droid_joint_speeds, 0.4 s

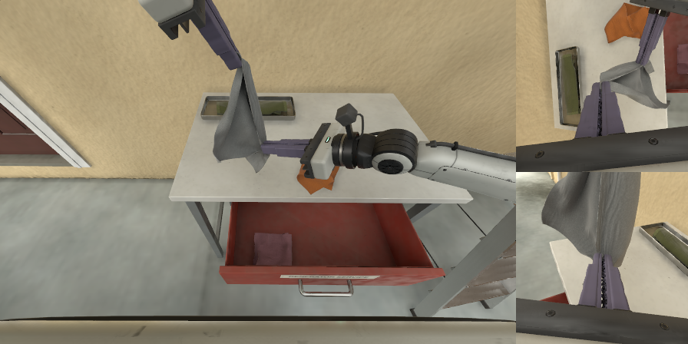R joints 66 56 -83 119 64 -20 9, 496 -24 979, 46 79 -41, 87 -50 0, 3. L joints 110 33 -76 100 92 -83 -19, 514 45 1178, 44 -33 -84, -89 -7 -44, 2. Torso joints 366. Base. Head 0 52. Camera 145 0 1328, 62 0 -79, 0 -100 0

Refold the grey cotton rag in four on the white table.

[0.00, 0.00, 0.00, 0.00, 0.00, 0.00, -0.01, 0.88, 0.00, 0.00, 0.00, 0.00, 0.00, 0.00, 0.00, 0.99, 0.000, 0.000, 0.000, 0.000, 0.00, 0.00]
